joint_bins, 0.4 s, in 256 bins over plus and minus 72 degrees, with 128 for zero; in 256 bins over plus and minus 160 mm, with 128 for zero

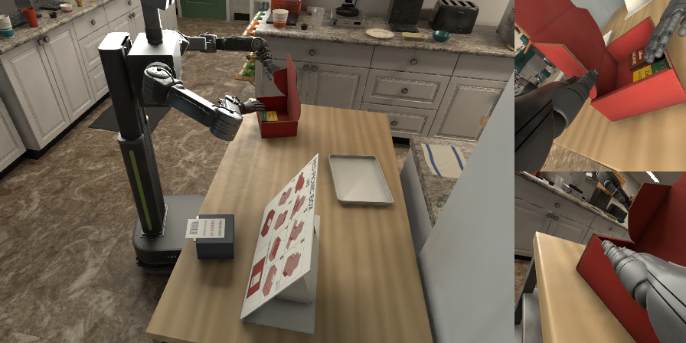R joints 75 39 -107 126 6 -45 93, 424 30 911, 13 39 -91, 79 51 33, 24, tips 47 87 62, 23 121 80, 3 127 87, -15 122 82, -33 103 72. L joints 58 57 -55 93 101 -57 -39, 554 212 988, 10 -18 -98, -45 87 -21, 24, tips 46 -87 62, 20 -119 82, 4 -129 86, -15 -121 82, -33 -104 71. Torso joints 733. Base. Camera 310 -1421 1757, 9 77 -63, 100 -9 3

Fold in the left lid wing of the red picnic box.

128 128 128 128 128 128 128 69 128 128 128 128 127 129 128 128 128 127 127 128 128 128 128 129 128 121 155 85 137 191 76 128 128 128 129 128 128 128 128 128 128 128 128 128 128 128 128 128 128 128
